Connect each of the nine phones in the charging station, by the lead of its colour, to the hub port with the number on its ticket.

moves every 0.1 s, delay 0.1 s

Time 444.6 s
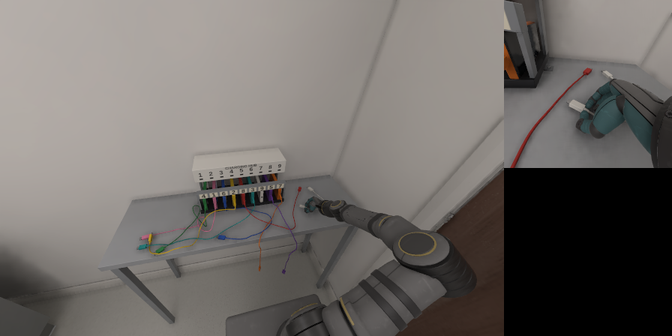C536 R566662388447583520535500594001t515528591i515548592m506536562e584582288

Rt500508496i501493495m500500497
Ri502492495
Rt501510495i502491495m500500497
Rm500500497
R499500500
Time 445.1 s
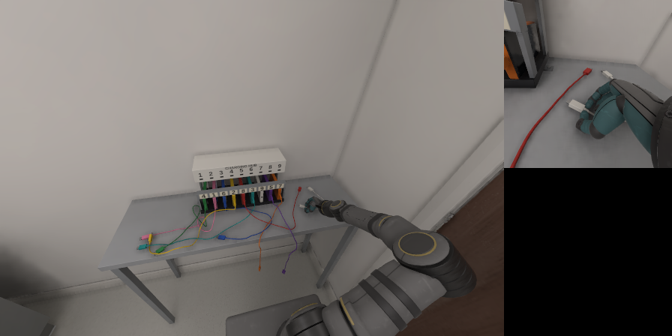C536 R566662388447583520535500594002t515528590i516548592m506536559e584582288

R499497500m500500497
R499491501t500509496i500491495
R500485501t500506498i500494497m500500497
R500480501t500505499i500496498
R500480500m500501498
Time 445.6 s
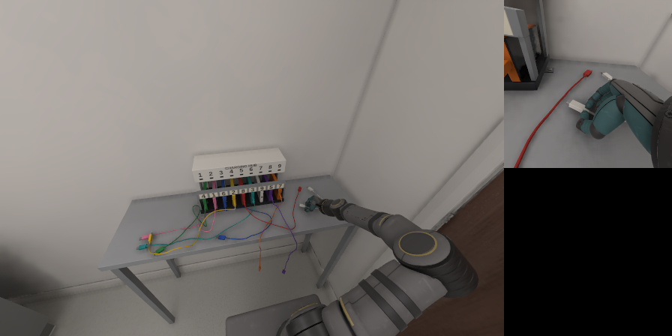C536 R566659388447583519535500594001t515528590i515548592m506537555e583579287

R500482500t501505498
hold
hold
hold
Rt500503499i501496499
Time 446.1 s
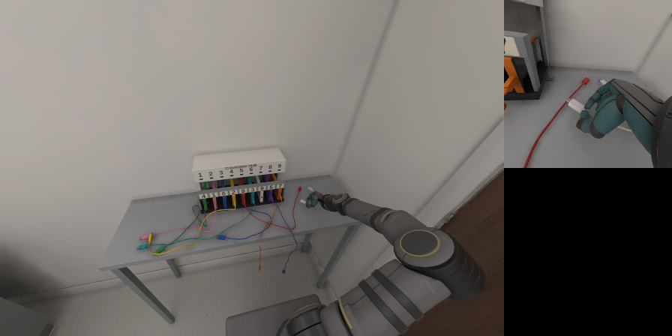C536 R566653388447583519535500594000t515531589i516545590m506537553e581577286

Rt500503499i501496499
Rt499501501i500499501m499499509
Rt499503501
Ri500500501
Rt500504500i500499500
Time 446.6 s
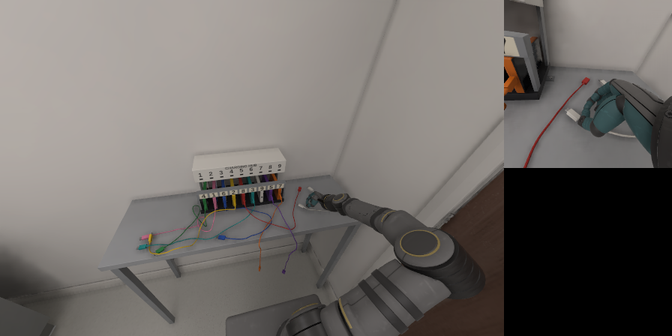C536 R566653388447583519534500594000t515533590i516543591m505536561e581577286

Rt500501499i500498499
Rt500501499i500497499m500500498
R499500500500501500500
R498501501500502501500t501497500i500503500m500500499
R496502501500505501500t500492501i499510500m500500501
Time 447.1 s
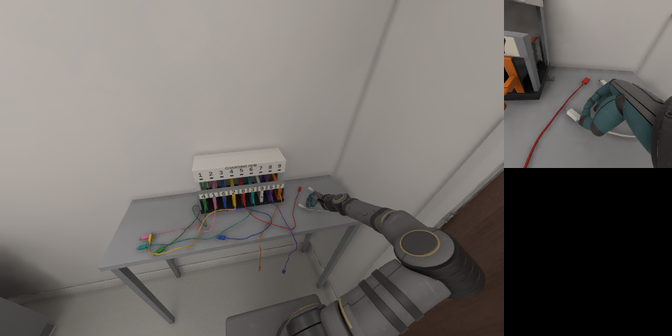C536 R566653388447583520535500594000t514534590i516543592m505536560e581576286

R495503502501507502500t500489501i498513500m500500502
R494503502501508501500t500491500
R494504502501508502500
R494504502501508502500
R493505501501508502500t500499500
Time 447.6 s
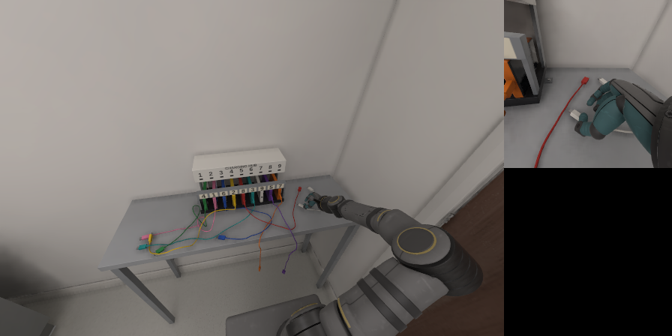C536 R564655389448581526544500590010t515523590i514556592m505536562e579575287

R494507501501507501500
R496511501500505501500
R498514501
R500515501
R499513500
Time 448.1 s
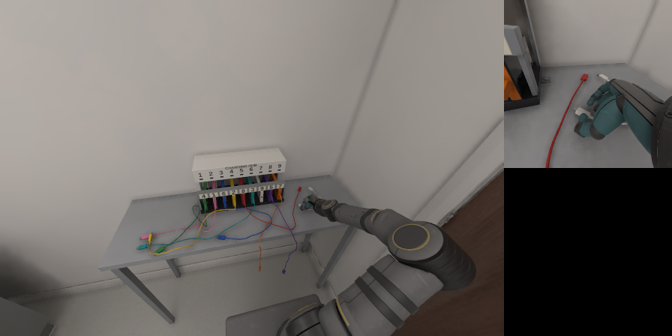C536 R562659389448580531552501586011t515523591i514556592m505536562e580577289

R500509500
R500505500
hold
R500502500
hold
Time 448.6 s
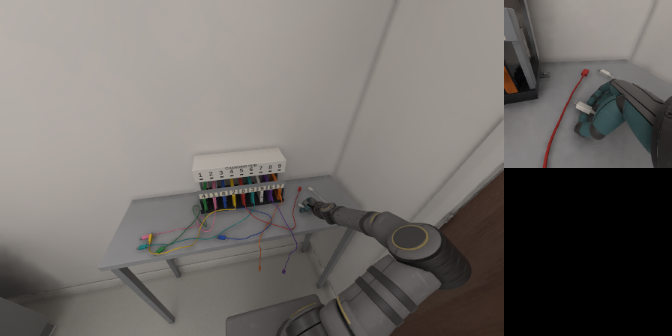C536 R562662390448580531552500586011t515522591i514556591m505536562e581578290

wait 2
Rt499500500
hold
R501502500
R501501499
hold
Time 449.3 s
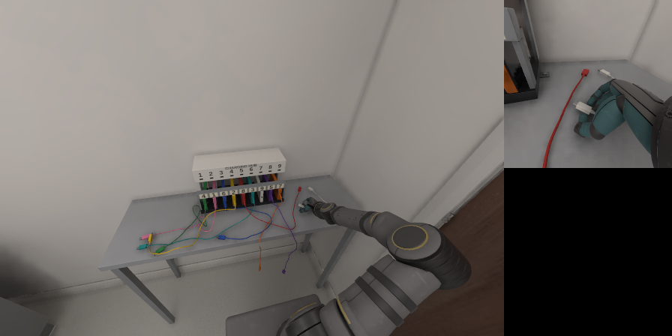C536 R562662390448580531552500586011t515522590i514556591m505536562e581578290

hold
hold
hold
Rt499503500i500498500
Rt500505500i501495500
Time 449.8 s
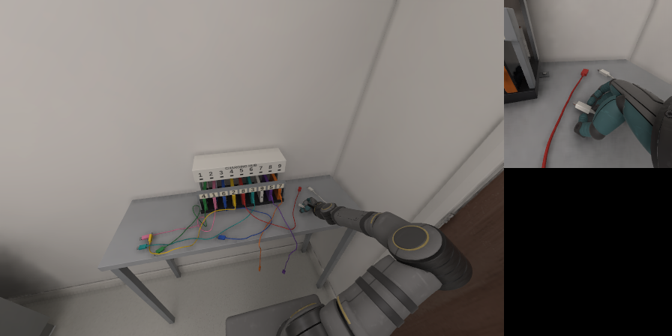C536 R562662389448580531552500586010t515523590i514556591m505536562e581578290

hold
Ri500495500
R500501501i500495500
Ri500495500
Rt499499499i500498499
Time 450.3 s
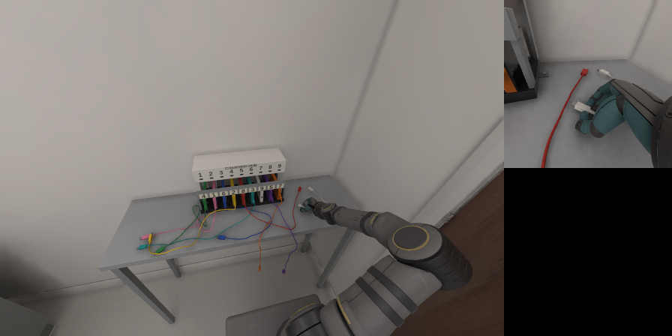C536 R562662389448580531552500586004t515526591i515550592m505536562e581578290

R499501500500500500500t500504497i501496497m500500498
Rt501508495i502492495m500500497
Rt501509496
Rt501506498i501494498m500500497
R500497501t500504499i500497500
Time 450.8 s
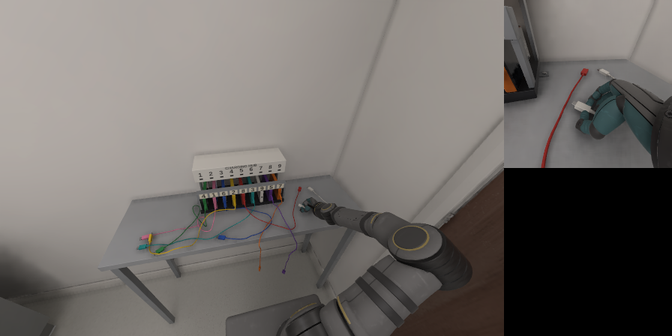C536 R562662389448580531552500586002t515527589i516548590m505536559e581578290

R500492501m500500497
R500486501
R500481500t500505498i500495498m500500497
R500479500
R500481500
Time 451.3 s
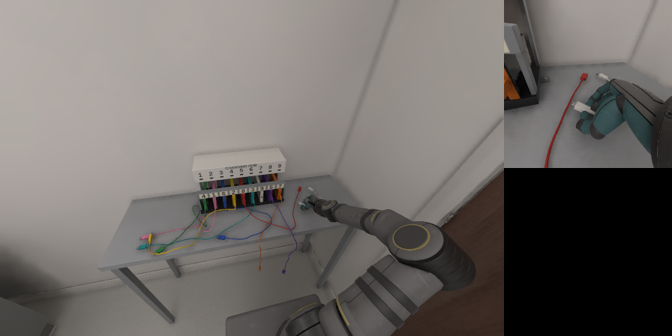C536 R562656389448580531552500586002t515527590i515549591m505536555e578574288

R500487500t501505498m500501498
hold
hold
hold
R498498500498501502500
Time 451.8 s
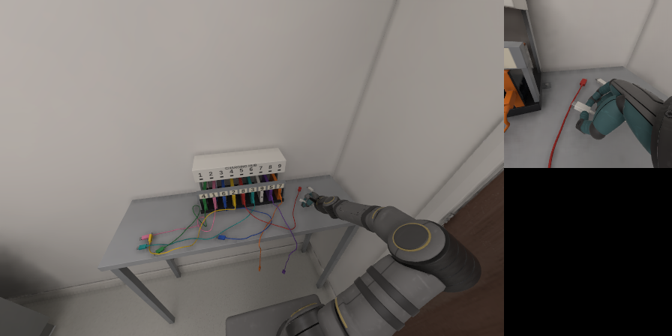C536 R562653389448580531552500586003t515527590i515548591m505537553e577572287

R496494499495503505500
R492489498491505510500i501496499
R489485497487507514500
R485482496484509518500
R482480495482510519500t500504499
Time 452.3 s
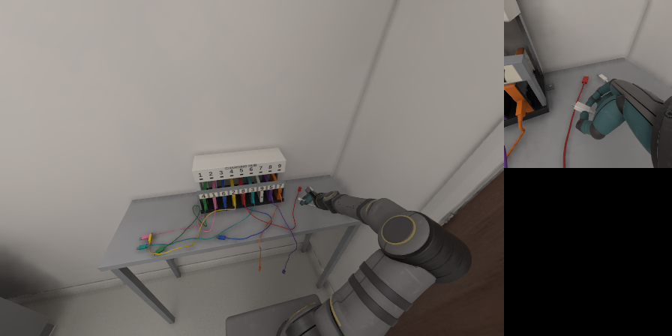C536 R558648388438575524557521580003t515527590i516549592m505537553e568566289

R479480494481511521500
R477482493481512521500i500496498m500500501
R476483493481512522500t501505498
R475485492481512521500
R474485493481512522500
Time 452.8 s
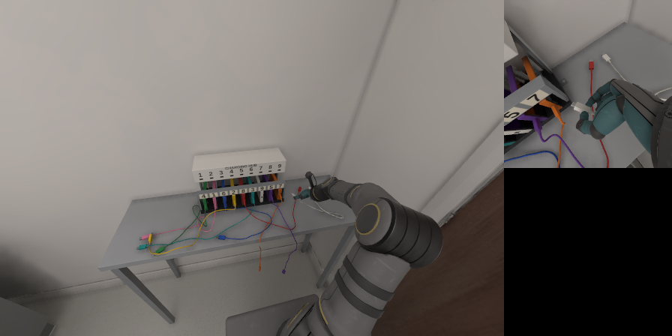C536 R548640384420558518556559558003t515527591i515548592m505537554e558561291

R473486492481512521500
R471488494482512521500
R469491494482512521500
R466495495483513521500
R463496496483513520500
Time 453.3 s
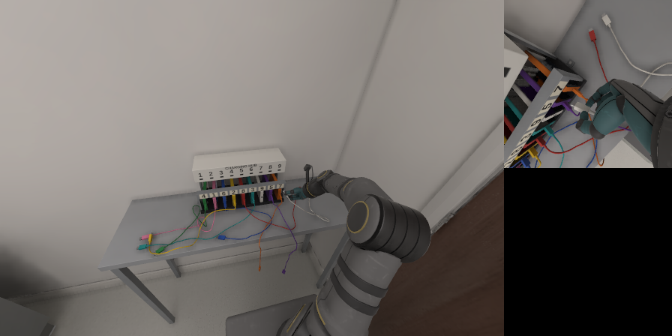C536 R534634382409535521540587528003t515527591i515548592m505537554e555561292

R462498496484513519500
R462501497485512518500
R464507497488510515500
R467514498491507511500
R474521499495504506500
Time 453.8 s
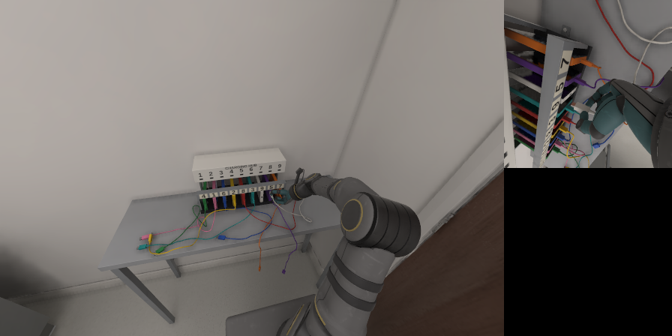C536 R518635380407517532519598503003t515527591i515548592m505537554e553561295

R481527500498502503500e509510513
R489528501
R495526501
R499519500
R500513500
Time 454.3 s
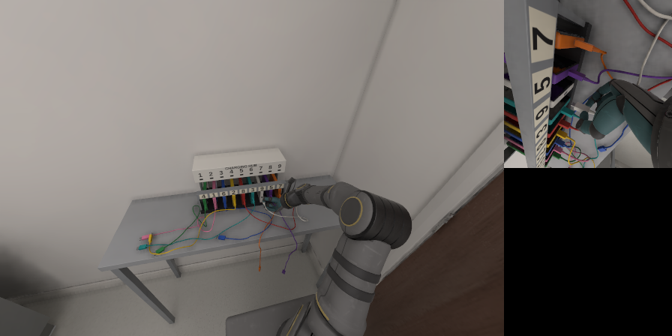C536 R512647380407515533516599501003t515527591i515548592m505537554e557566300

R500507500
hold
hold
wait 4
R500499502
R500499504500501500500
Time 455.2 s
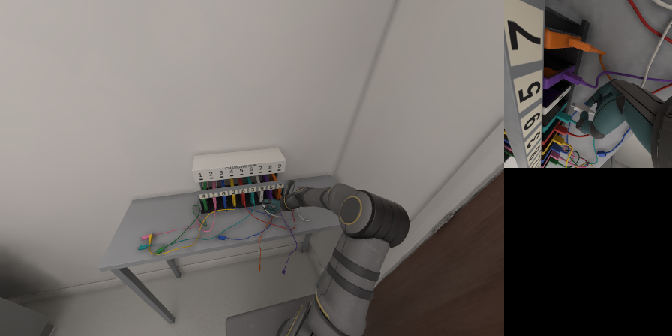C536 R512648380407515533517599501003t515527591i515548592m505537554e558567301

R500500507501502500500
R500500508501503500500
R500500508
R499500508501503499500
R500500508
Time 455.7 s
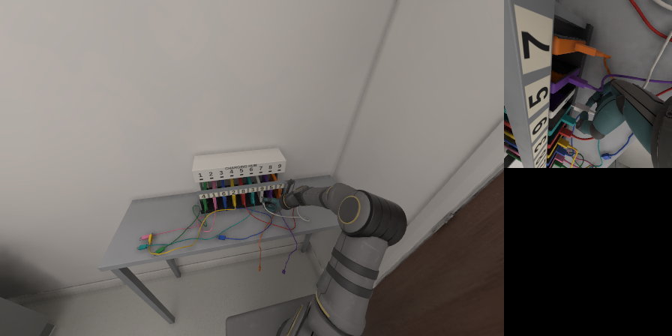C536 R512648384408515536517599501003t515527591i515548592m505537554e557568302

R500500507
R500499504500501500500
R500500502500501500500
hold
R500500500
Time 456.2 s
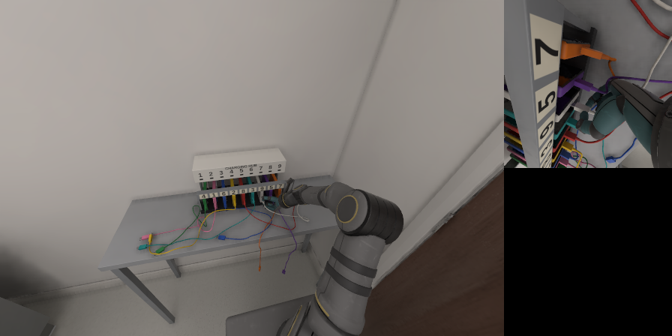C536 R512648386409516538518598502003t515527591i515548592m505537554e557568303

hold
hold
hold
hold
R500500501
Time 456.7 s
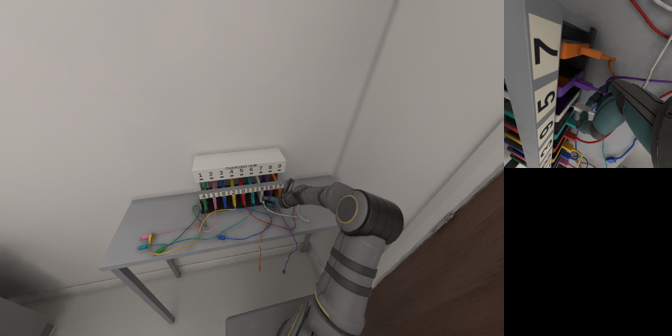C536 R512648385409516538518598502003t515527591i515548592m505537554e557568302

R500500503
R499500504
R499500504
R499499504t500505498i501495498
Rt501506498
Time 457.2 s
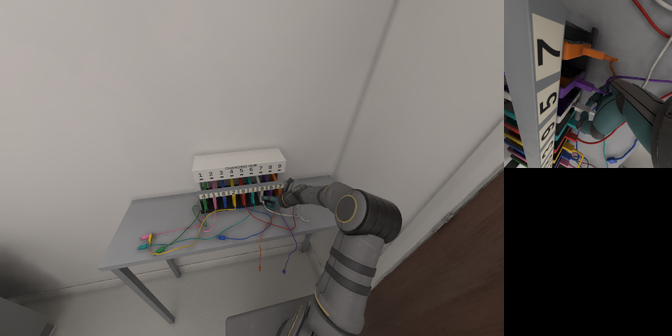C536 R512648386409516538518598502003t514527590i515548592m505537554e557568303

Rt501507497i501493497m500500499
hold
Rt502508497i502492496
Rt502509496i502491495
hold
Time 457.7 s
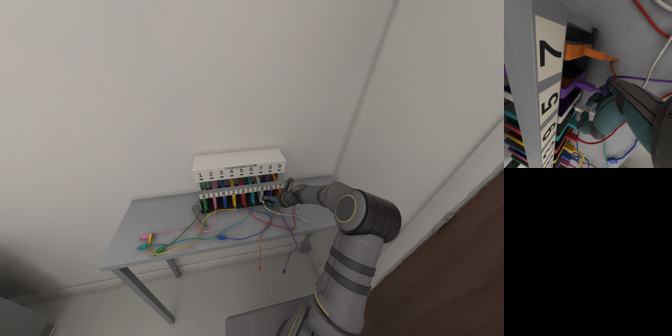C536 R512648387409516538518598502002t514527590i516548592m505537553e557568303

Rm500501500
hold
Rt502511495i501490495
Rt502514493i502487492
R499500503
R499500504
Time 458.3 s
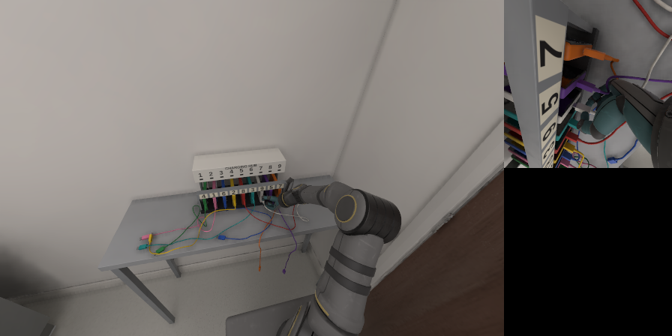C536 R512648387409516538518598502003t514527590i515548591m505538553e557568304

hold
R500499505
R499499505
hold
hold
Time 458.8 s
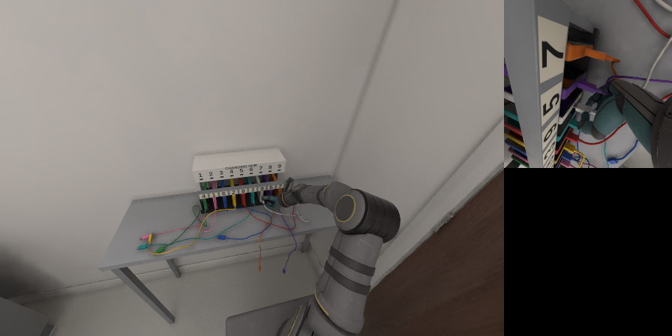C536 R512648387409516538518598502003t513528590i515548592m505538553e557569304

hold
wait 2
R500499505500500501500t504518490i504483489
R500499506499500502500t504519489i504482488
R499499508499500503500t505519489
Rt505519489i504481487
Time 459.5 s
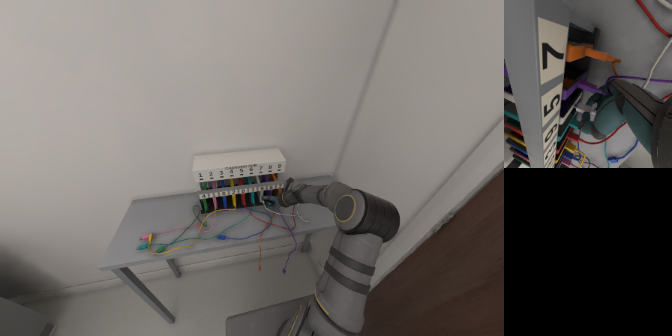C536 R512648388409514538516599500002t512528590i515549592m505538553e557569305

R499500509499500502500
R500499509499500502500
R500499509499500502500
hold
hold
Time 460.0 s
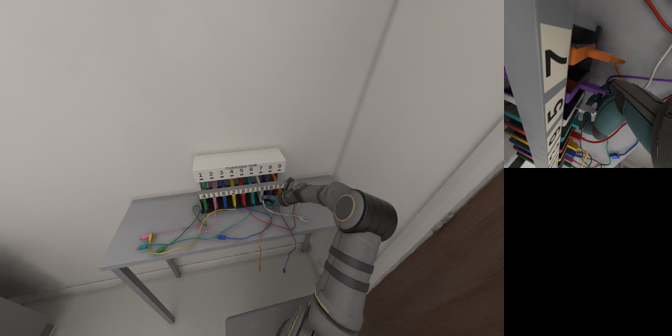C536 R512648389408512538512599499001t511529589i515548592m505538553e558571306

hold
hold
hold
R501499503t507522486i505478483
R501500500i505478482
R502500498t507523485i505477482
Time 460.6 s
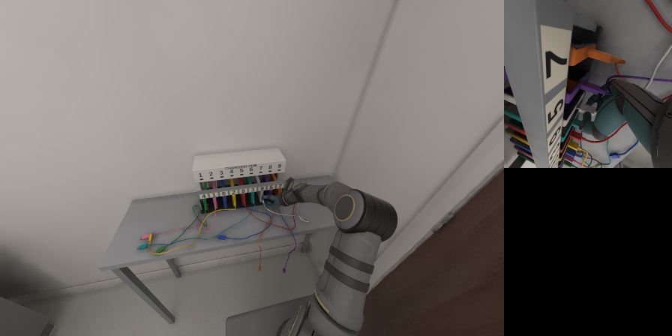C536 R512648388408512538512599499001t511529589i515548592m505538553e558570306

R501499497500500501500
R501499497497500506500t507524484
R501499498494500511500
R501499499495499511500t507523485i504479484
Rt507519489i504483488m500500499
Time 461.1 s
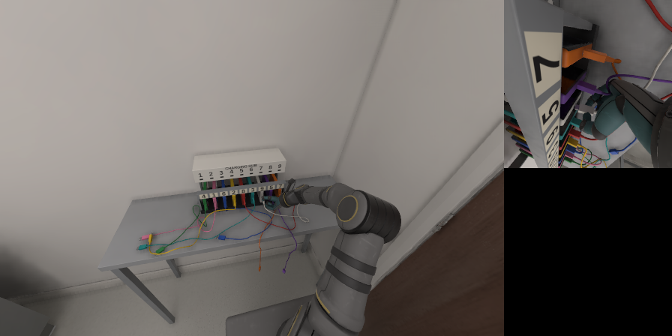C536 R512648387408506538505600495001t510529590i516546591m505538553e560572306

Rt506515493i502486492m500500498
Rt506512495i502489494
Ri502488493
R500500500m500500501
hold
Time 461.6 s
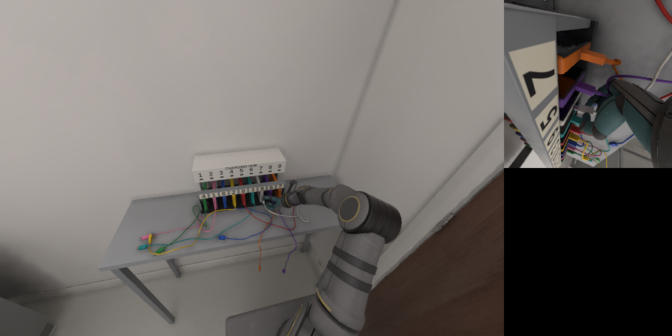C536 R512648387407503537501600494002t511528591i516547592m505538551e561573306

hold
R500500500498500500500
R500500500496500501500
R500501501494500501500
R500501501494500502500
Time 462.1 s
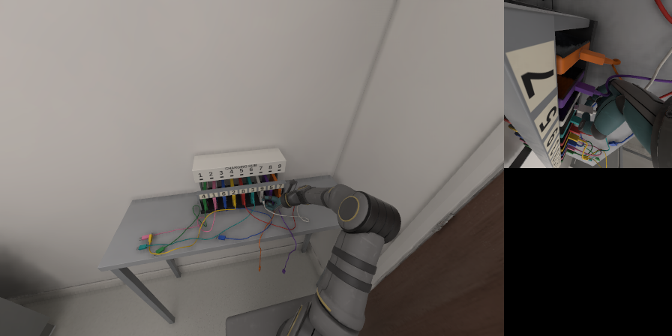C536 R512648387407504537501600491002t511528591i517547592m505538552e560573306

R499501501494500502500
R499501500494500502500
R499500501494500502500
R500500501495500502500
hold
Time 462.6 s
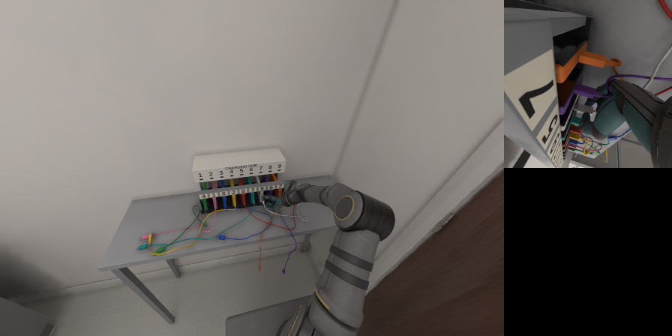C536 R512648387407505536498598482002t511528591i517547592m505538552e560574308

hold
hold
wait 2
R500499500499500500500
R500499500498500500500
R500499501
